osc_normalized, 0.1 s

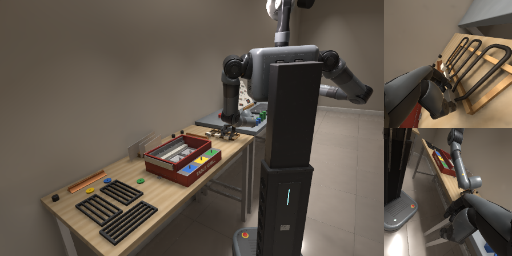R 402 -247 168, 0 1 -100, -8 100 1, 25, tips 17 26 124, 25 68 124, 6 68 124, -13 41 67. L 488 188 39, -15 30 -94, -58 -80 -16, 33, tips 15 -21 123, 26 -70 125, 6 -71 124, -13 -42 57. Base. Camera -1027 431 656, 94 1 -33, -1 -100 -6

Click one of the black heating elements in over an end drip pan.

[0.000, 0.000, 0.000, 0.000, 0.000, 0.000, 0.49, 0.000, 0.000, 0.000, 0.000, 0.000, 0.000, 0.000, 0.000, 0.000, 0.000, 0.000, 0.000, 0.002, -0.006, 0.030, 0.000, 0.000, 0.000, 0.62, 0.000, 0.000, 0.000, 0.000, 0.000, 0.000, 0.000, 0.000, 0.000, 0.000, 0.000, 0.000, 0.000, 0.000, 0.000]
